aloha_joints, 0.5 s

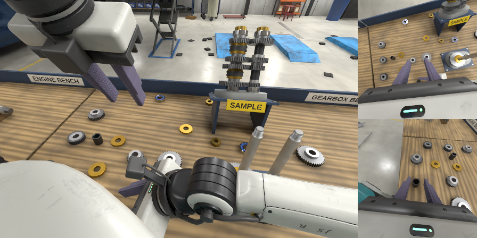R joints 85 -7 -98 106 -97 37 0, 180 269 60, -29 67 -69, 92 39 0, 45. L joints 147 72 -90 140 -63 113 95, 285 314 276, 40 21 -89, 46 -89 0, 47. Torso joints 316. Base. Head 40 40. Camera 135 55 455, 58 49 -65, 65 -76 0
[2.567, 1.261, -1.563, 2.451, -1.098, 1.979, 1.663, 0.36, 1.490, -0.121, -1.717, 1.847, -1.690, 0.650, 0.007, 0.35, 0.316, 0.000, 0.000, 0.000, 0.701, 0.701]

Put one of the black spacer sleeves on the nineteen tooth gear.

[2.567, 1.262, -1.563, 2.451, -1.099, 1.978, 1.662, 0.36, 1.445, -0.160, -1.718, 1.766, -1.574, 0.659, -0.193, 0.35, 0.316, 0.000, 0.000, 0.000, 0.701, 0.701]
